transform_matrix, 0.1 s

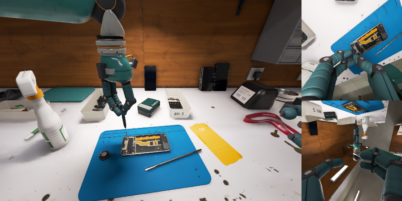R 338 -223 932, 50 87 0, -87 50 -1, 33, tips 0 -26 130, 12 25 131, -12 24 131. L 467 81 872, 0 0 -100, -54 -84 0, 0, tips 0 9 145, 12 -7 147, -12 2 144. Base. Head -1 29. Camera 199 -1 1047, 88 -1 -48, -1 -100 0
right matrix: 0.004 -0.866 0.499 0.338 -0.004 0.499 0.866 -0.223 -1.000 -0.005 -0.001 0.932; gripper: 0.033; thumb: 0.000 -0.026 0.130; index: 0.012 0.025 0.131; middle: -0.012 0.024 0.131
left matrix: 0.840 -0.543 0.001 0.467 -0.543 -0.840 0.003 0.081 -0.001 -0.004 -1.000 0.872; gripper: 0.000; thumb: 0.000 0.009 0.145; index: 0.012 -0.007 0.147; middle: -0.012 0.002 0.144
base: 0.000 0.000 0.000
head: -0.010 0.498

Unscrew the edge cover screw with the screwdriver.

right matrix: 0.004 -0.867 0.499 0.338 -0.004 0.499 0.867 -0.222 -1.000 -0.005 -0.002 0.932; gripper: 0.034; middle: -0.012 0.025 0.131
left matrix: 0.487 -0.874 -0.006 0.471 -0.874 -0.487 0.005 0.081 -0.007 0.003 -1.000 0.872; thumb: 0.000 -0.002 0.140; index: 0.012 0.011 0.137; middle: -0.012 0.006 0.142
head: -0.010 0.495
